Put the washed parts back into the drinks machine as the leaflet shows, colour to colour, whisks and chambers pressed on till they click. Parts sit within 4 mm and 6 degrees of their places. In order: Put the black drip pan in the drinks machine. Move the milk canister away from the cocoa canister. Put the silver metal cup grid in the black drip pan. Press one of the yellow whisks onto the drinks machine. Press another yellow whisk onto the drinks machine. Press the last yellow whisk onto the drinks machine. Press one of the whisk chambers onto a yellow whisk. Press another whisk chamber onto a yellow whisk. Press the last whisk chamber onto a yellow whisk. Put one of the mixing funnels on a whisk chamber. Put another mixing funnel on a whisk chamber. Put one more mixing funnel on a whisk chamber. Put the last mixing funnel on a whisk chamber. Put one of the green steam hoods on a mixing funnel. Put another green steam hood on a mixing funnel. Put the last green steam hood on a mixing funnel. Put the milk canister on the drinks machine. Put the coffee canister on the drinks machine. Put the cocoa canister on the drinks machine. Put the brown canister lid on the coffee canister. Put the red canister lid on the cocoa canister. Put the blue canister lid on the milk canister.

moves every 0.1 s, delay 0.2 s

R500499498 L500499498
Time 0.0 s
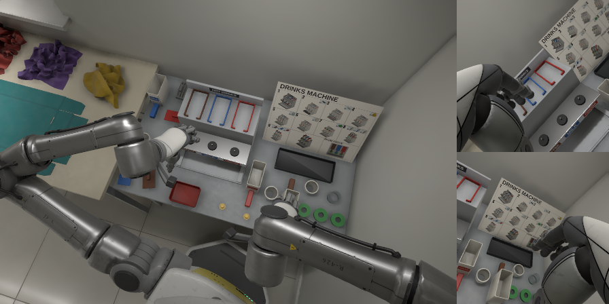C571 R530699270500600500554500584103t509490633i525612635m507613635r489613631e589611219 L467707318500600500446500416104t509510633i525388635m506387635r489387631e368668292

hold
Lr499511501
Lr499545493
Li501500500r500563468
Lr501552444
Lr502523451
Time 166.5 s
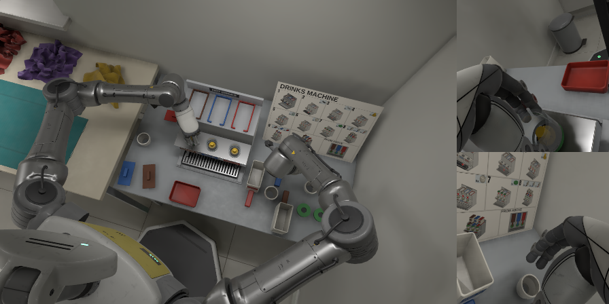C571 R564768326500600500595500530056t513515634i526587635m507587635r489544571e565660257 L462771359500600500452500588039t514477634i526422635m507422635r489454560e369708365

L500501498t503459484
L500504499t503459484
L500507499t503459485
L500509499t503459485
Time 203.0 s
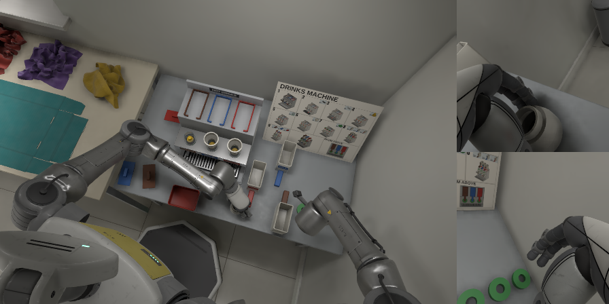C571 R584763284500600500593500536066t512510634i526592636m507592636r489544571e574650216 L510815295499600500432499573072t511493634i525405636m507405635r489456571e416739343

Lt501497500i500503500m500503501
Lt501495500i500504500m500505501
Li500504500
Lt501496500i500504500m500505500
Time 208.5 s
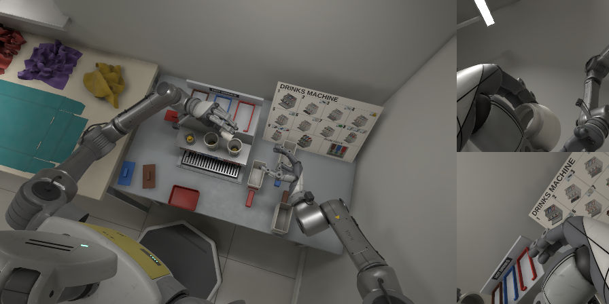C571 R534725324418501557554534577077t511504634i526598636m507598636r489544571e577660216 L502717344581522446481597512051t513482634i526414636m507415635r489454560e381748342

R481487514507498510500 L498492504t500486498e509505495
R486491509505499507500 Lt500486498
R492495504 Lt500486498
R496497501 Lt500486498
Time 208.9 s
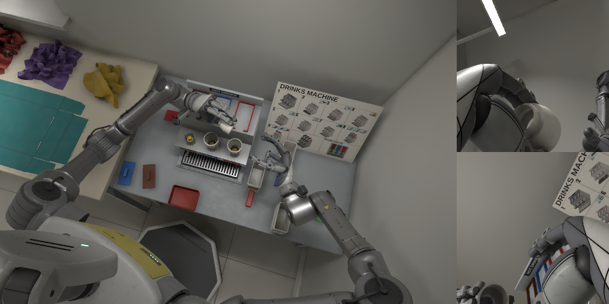C571 R526719329418483554547534582077t511504634i526598636m507598636r489544571e577665222 L502714346582518445485598510051t513482634i526414636m507415635r489454560e385750340

Lt500486498
Lt500486498
L499499499t500486498
Lt500486498
Lt500486498
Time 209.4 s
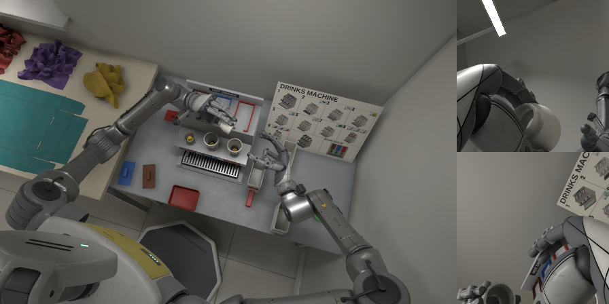C571 R525719330418482554547534582077t511504634i526598636m507598636r489544571e577666222 L502714346582517445485598510051t513482634i526414636m507415635r489454560e385751340

L499499499t500486498
Lt500486498
Lt500486498
L499499499t500486498
Lt500486498
R494498502 Lt500486498
R487496506 Lt500486498
R478494513e498502517 Lt500486498
R469491519501499500500 Lt500486498
R465490522 Lt500486498
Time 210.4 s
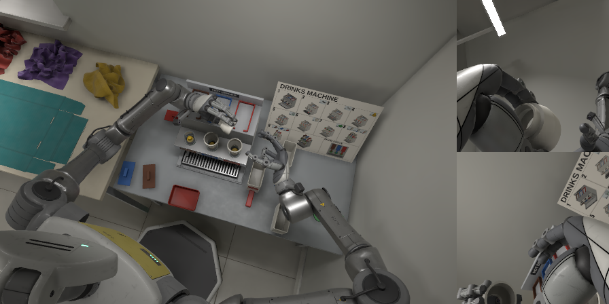C571 R523718331418482554547534582077t511504634i526598636m507598636r489544571e577667223 L502714345582518445485598510051t513482634i526414636m507415635r489454560e385751340

R466491520 Lt500486498
R471492516 Lt500486498
R477494512e495504520 Lt500486498
R485496507 Lt500486498
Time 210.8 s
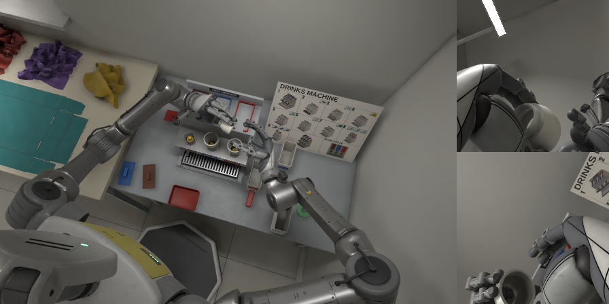C571 R509715340417481553546533582077t511504634i526598636m507598636r489544571e575671234 L502714346582517445485598510051t513482634i526414636m507415635r489454560e385751340

R493498503 Lt500486498
Lt500486498
R500499499 Lt500486498
Lt500486498
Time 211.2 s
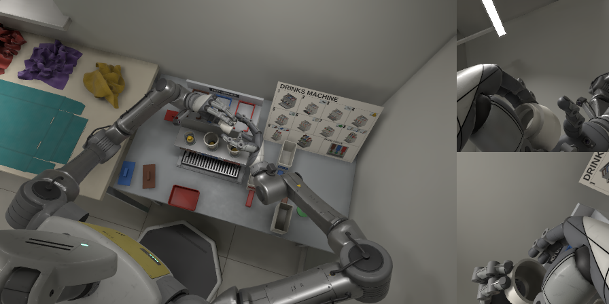C571 R504713343417482553546533582077t511504634i526598636m507598636r489544571e574671238 L502714346582517445485598510051t513482634i526414636m507415635r489454560e385751340

Lt500486498
Rm500498500 Lt500486498
Rt501503500i500497500m500495500 Lt500486498
Lt500486498
Rt501503500i500497500m500495500 Lt500486498
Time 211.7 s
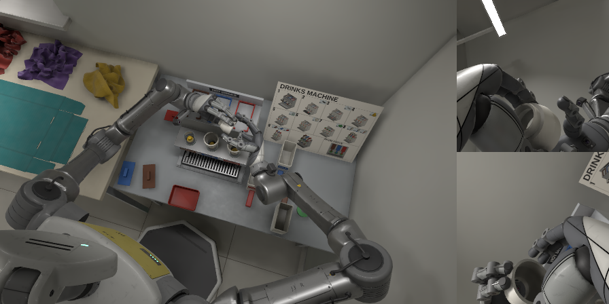C571 R504713344418481553546533582076t511505634i526597636m507596636r489544571e574671238 L502714346582517445485598510051t513482634i526414636m507415635r489454560e385751340

Rt501503500i500496500m500495500 Lt500486498
Rt501504500m500495500 Lt500486498
Ri500496500m500495500 Lt500486498
Rt501504500i500496500m500495500 Lt500486498
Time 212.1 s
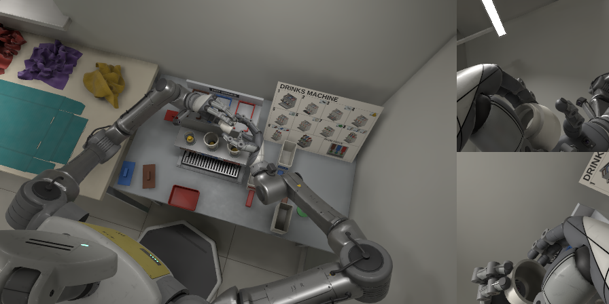C571 R504713343418481553546533582067t512508634i525593636m507590636r489544571e574671238 L502714346582517445485598510051t513482634i526414636m507415635r489454560e385751340

Rt501504500i500496500m500494500 Lt500486498
Rt501504500i500496500m500494500 Lt500486498
Rt501504500i500495500m500500499 Lt500486498
Rt501504500i500495500 Lt500486498
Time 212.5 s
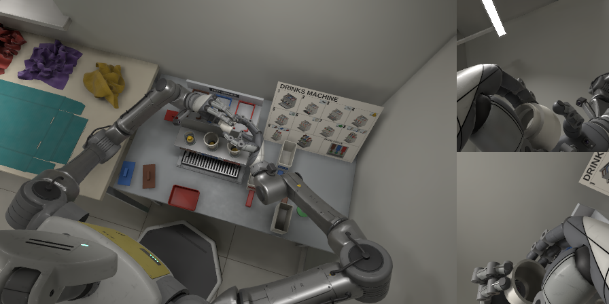C571 R505713344418481554546533582056t512513634i525588636m507584636r489544571e574671238 L502714346582517445485598510051t513482634i526414636m507415635r489454560e385751340

Rt500499500i500495500 Lt500486498
Rt500501500i500499500m500499500 Lt500486498
Rt500507499i500497499m500496499r500500499 Lt500486498
Rt501513499i499494499m500494499r500500497 Lt500486498
Rt501515498i499492499m500493499 Lt500486498
Rt501514498r500500497 Lt500486498
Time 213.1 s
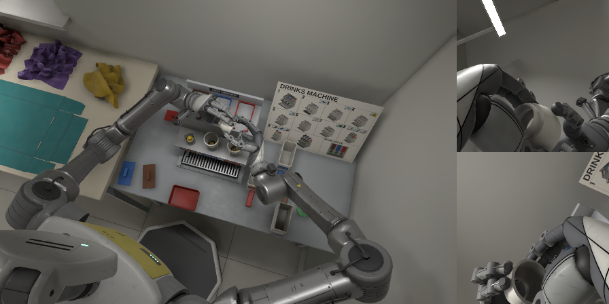C571 R504714343418481553546533582053t513515634i526584635m507585635r489544571e574671238 L502714346582517445485598510051t513482634i526414636m507415635r489454560e385751340

Rt501514498i499491499m500492499r500500497 Lt500486498
Rt500514499r500500497 Lt500486498
Rt500514498r500500497 Lt500486498
Rt500514498r500501497 Lt500486498
Rt500515498r500501497 Lt500486498
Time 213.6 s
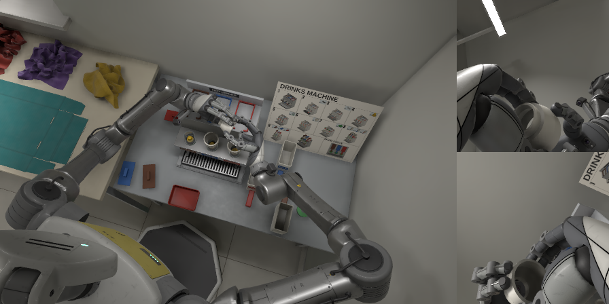C571 R504714344418481553546533582051t513516634i525583635m507584635r489544565e574671238 L502714346582517445485598510051t513482634i526414636m507415635r489454560e385751340

Rt500515498r500501497 Lt500489498i499506499m500505499
Rt500515498r500501498 Lt500496500i500502500m500502500
Rt500515498 Lt500501500i500499500m500499500
Rt500515498r500502499
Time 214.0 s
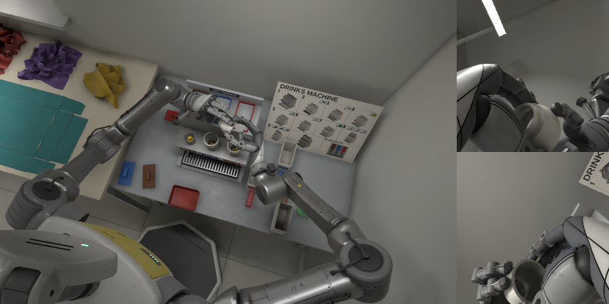C571 R504714343418481553546533582051t513516634i525583635m507584635r489546561e574671238 L502714346582517445485598510054t513483634i526413636m507414635r489454560e385751340

Rt500515498 Lt500501500i500499500m500499500
Rt500515498i500492499 Li500499500m500499500
Rt500515498 Lt500503500i500497500m500497500
Rt500515498 Lt499507500i500494500m500494500r500501503
Rt500515498 Lt498510500i500492500m500491500r500501506
Rt500515498 Lt499507500i500495500m500494500r500501506
Rt500515498i499492499 Lr500501506
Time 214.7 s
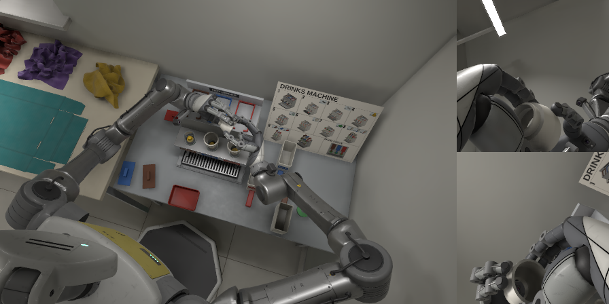C571 R504713343418481553546533582051t513516634i526583635m507584635r489547560e574671238 L502714346582518445485598510061t512487634i526409636m507410635r489454561e385751340

Rt500515498 Lt500501500r500501505
Rt500515498 L498499500r500501504
Rt500515498 L491498504
Rt500515498 L483496510
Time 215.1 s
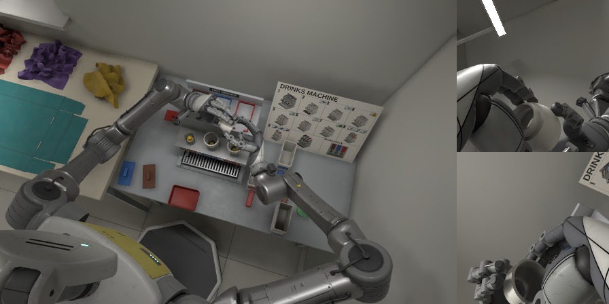C571 R504713343418481553546533582051t513516634i526583635m507584635r489547560e574671238 L502714346582517445485598510073t511494634i526404636m507404635r489456570e385751340

Rt500515498 L473493516
Rt500515498 L466492520
Rt500515498 L465492521e487501498
Rt500515498 L469493519
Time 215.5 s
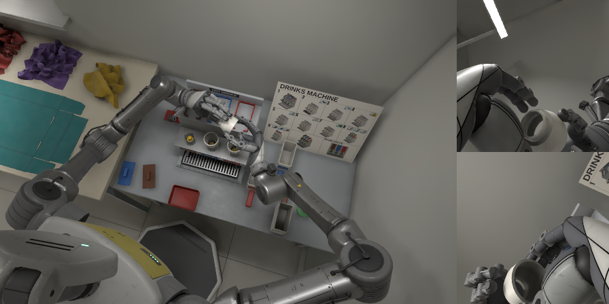C571 R505713343418481553546533582051t513516634i526583635m507584635r489547560e574671238 L494712351582518445485598510073t511494634i526404636m507404635r489456571e378750340

Rt500515498 L477494514
Rt500515498 L484495510500500500500
Rt500515498 L491497505
Rt500515498
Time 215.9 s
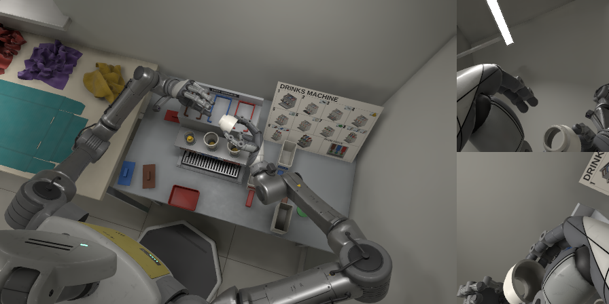C571 R504713344418481553546533582051t513516634i526583635m507584635r489547560e574671238 L483709358582518445485598510073t511494634i526404636m507404635r489456571e374749340

Rt500515498
Rt500515498
Rt500515498
Rt500515498
Rt500515498 L499498501501499502500
Rt500515498 L497497505504498506500
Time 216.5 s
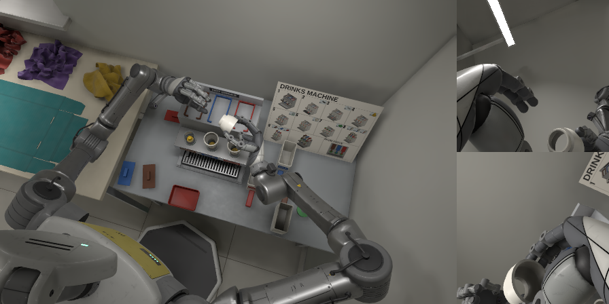C571 R504713344418481553546533582051t513516634i526583635m507584635r489547560e574671238 L481709359582518445485598510073t511494634i526404636m507404635r489456571e374749340

Rt500515498 L496495508507497510500
Rt500515498m500492498 L495493510508496513500
Rt500515498 L496493511509495515500e479467524
Rt500515498 L496494510510495516500
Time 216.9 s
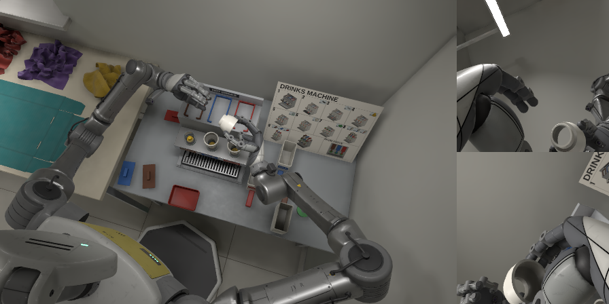C571 R504713344418481553546533582051t513516634i526583635m507584635r489547560e574671238 L481709362581529449475596515073t511494634i526404636m507404635r489456571e370745344

Rt500515498 L497493509510495517500
Rt500515498 L497493509509495517500
Rt500515498 L498494508509495517500
Rt500515498 L498494507509495517500
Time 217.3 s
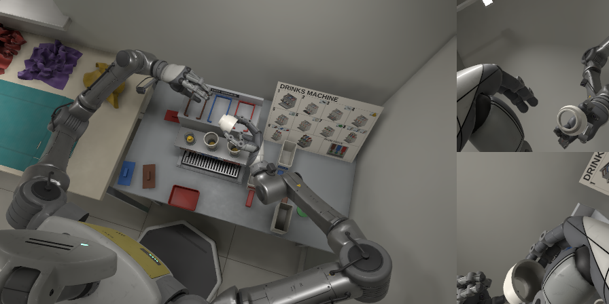C571 R504713344418481553546533582051t513516634i526583635m507584635r489547560e574671238 L479707368573556462450583526073t511494634i526404636m507404635r489456571e360727355

Rt500515498 L498494508509495517500
Rt500515498 L498494508508495517500
Rt500515498 L499495508508495518500e499458514
Rt500515498 L499495507507495518500
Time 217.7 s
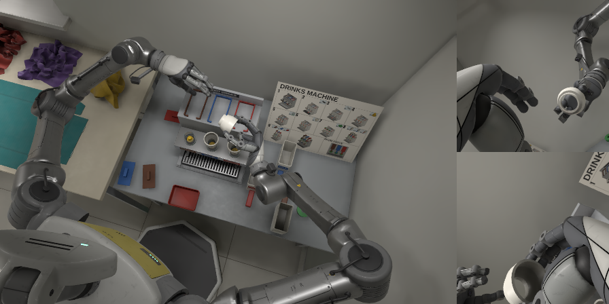C571 R504713344418481553546533582051t513516634i526583635m507584635r489547560e574671238 L478706372559576474430565530073t511494634i526404636m507404635r489456571e356711361

Rt500515498 L499494507507495518500
Rt500515498 L500495507507495518500
Rt500515498 L500495508507495518500
Rt500515498 L499495509507495518500
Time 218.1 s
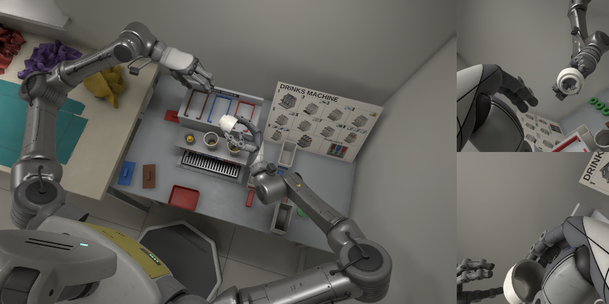C571 R504714344418481553546533582051t513516634i526583635m507584635r489547560e574671238 L477705376538591485414541530073t511494634i526404636m507404635r489456571e358695366

Rt500515498 L499495509506495518500
Rt500515498 L499495510506496518500
Rt500515498 L499496510505496516500
Rt500515498 L499496510504496514500
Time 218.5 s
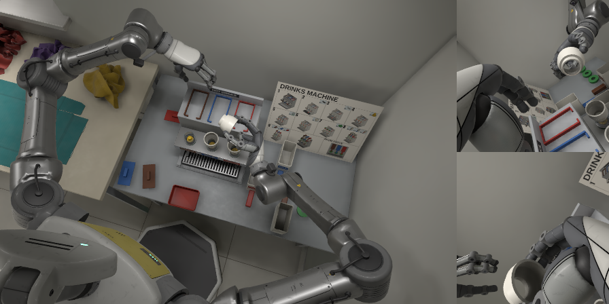C571 R504713344418481553546533582051t513516634i526583635m507584635r489547560e574671238 L476704381514599495405515527073t511494634i526404636m507404635r489456571e365684369

Rt500515498 L499497506503497510500
Rt500515498 L499498502
R496500497499498498500t500515498
R491502493498495496500t500515498
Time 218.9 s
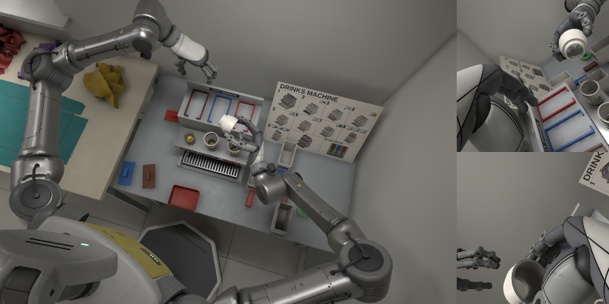C571 R504714344418481553546533582051t513516634i526583635m507584635r489547560e574671238 L475704384500600500403500523073t511494634i526404636m507404635r489456571e370679370

R486505490496491493500t500515498
R484507489495488490500t500515498
R483507489495486488500t500515498
R483507489495485488500t500515498
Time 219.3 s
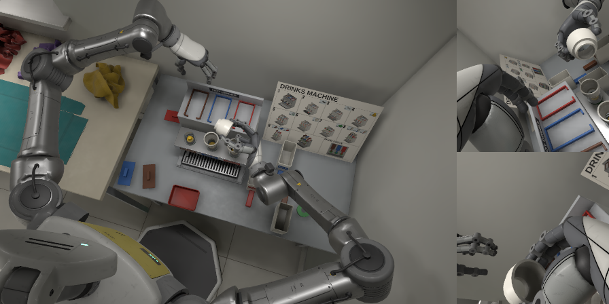C571 R500715341412489546541533585051t513516634i526583635m507584635r489547560e574668238 L475704384500600500403500523073t511494634i526404636m507404635r489456571e370679370

R483506490495485487500t500515498
R484506491496485486500t500515498
R484506492497485486500t500515498
R485506493497485486500t500515498
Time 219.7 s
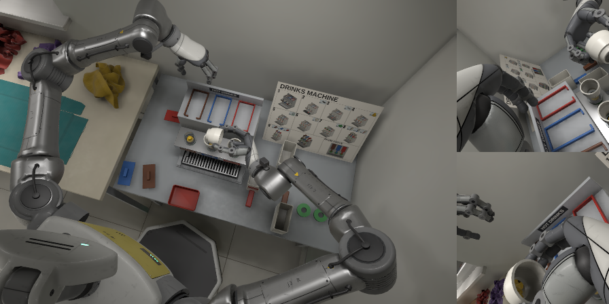C571 R494720336404508528529533590051t513516634i526583635m507584635r489547560e570657243 L475704385500600500403500523073t511494634i526404636m507404635r489456571e370679370

R485506494498485486500t500515498
R484506495499485486500t500515498
R484507495500485486500t500515498
R484507496500485486500t500515498
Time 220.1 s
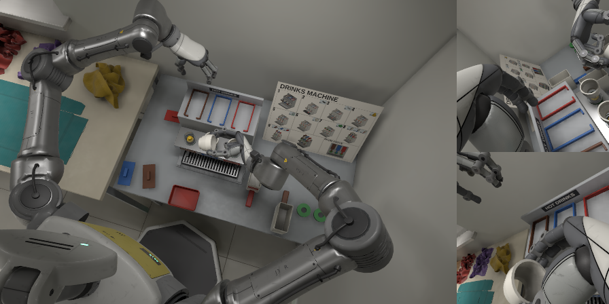C571 R487724332404529504514532594051t513516634i526583635m507584635r489547560e558639256 L475704385500600500403500523073t511494634i526404636m507404635r489456571e370679370

R484507497501485487500t500515498
R484507498502485487500t500515498
R485507499502486487500t500515498
R485507501503486486500t500515498
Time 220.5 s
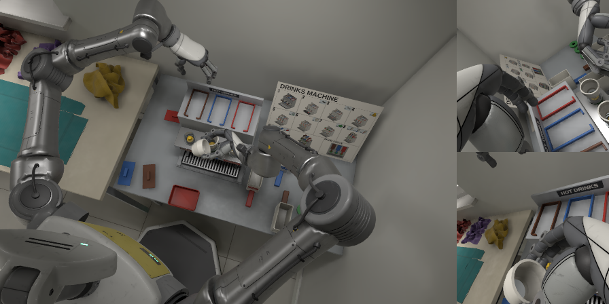C571 R481727331411544487501530595051t513516634i526583635m507584635r489547560e549632264 L475704385500600500403500523073t511494634i526404636m507404635r489456571e370679370

R485507503504485487500t500515498
R485508504505485487500t500515498
R486508505505486487500t500515498
R487508506506486488500t500515498
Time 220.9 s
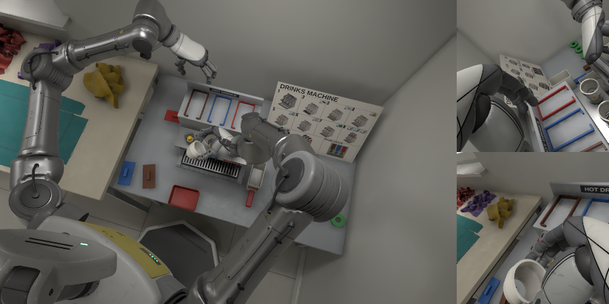C571 R475732332428563471484526595051t513516634i526583635m507584635r489547560e532626276 L475704385500600500403500523073t511494634i526404636m507404635r489456571e370679370

R488508507507485489500t500515498
R488508509508485489500t500515498
R489507510508486489500t500515498
R489506510508486489500t500515498
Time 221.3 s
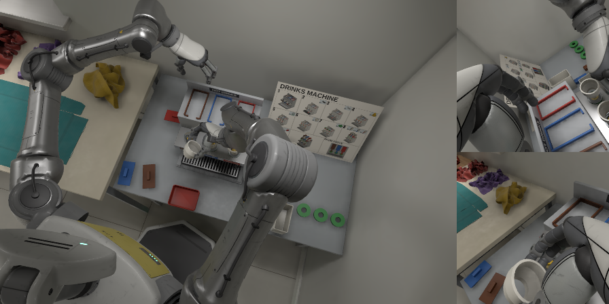C571 R471737335446576464468522592051t513516634i526583635m507584635r489547560e520624283 L475704385500600500403500523073t511494634i526404636m507404635r489456571e370679370

R490506511509486490500t500515498
R491506512510485490500t500515498
R492507512510486491500t500515498
R492507512510486492500t500515498e476506511
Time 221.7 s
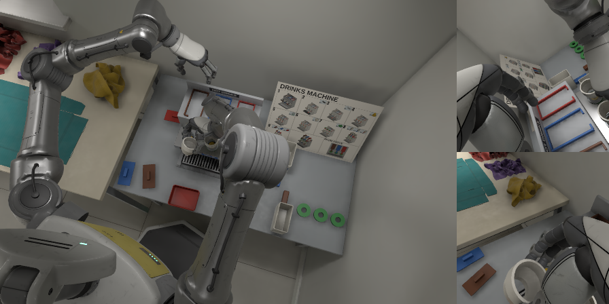C571 R468739340463586464455517587051t513516634i526583635m507584635r489547560e512624287 L475704385500600500403500523073t511494634i526404636m507404635r489456571e370679370

R492507513511486492500t500515498e476506511
R492507514512485492500t500515498e481508510
R493507514512485493500t500515498
R494508514512486494500t500515498
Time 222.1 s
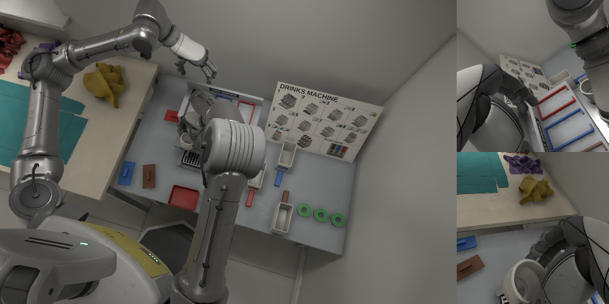C571 R465744347484595473437511577051t513516634i526583635m507584635r489547560e501626292 L475704385500600500403500523073t511494634i526404636m507404635r489456571e370679370

R494508515513486495500t500515498
R494510516513486495500t500515498e496516509
R495513515512486496500t500515498e496518510
R495515512511488497500t500515498e499520510
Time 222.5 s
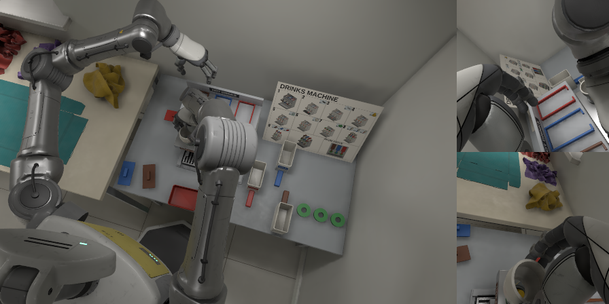C571 R463748354496599488423504563051t513516634i526583635m507584635r489547560e499630294 L475704385500600500403500523073t511494634i526404636m507404635r489456571e371679370

R497515507509491498500t500515498e502519508
R499515502505495499500t500515498e502517507
R500511499503498500500t500515498e501513505 L501498498
R500505498501499500500t500515498e500508503
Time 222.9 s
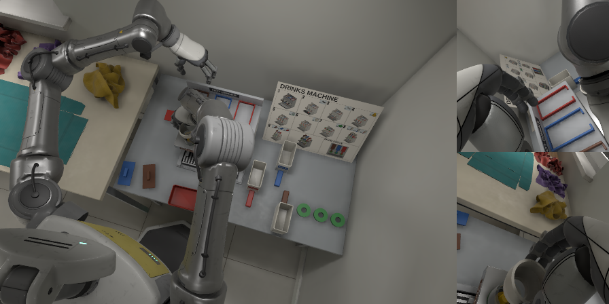C571 R461754359500600499415500552051t513516634i526583635m507584635r489547560e498636297 L475704385500600500403500523073t511494634i526404636m507404635r489456571e370679370

R500500498t500515498
Rt501515498
Rt501515498
Rt501515498
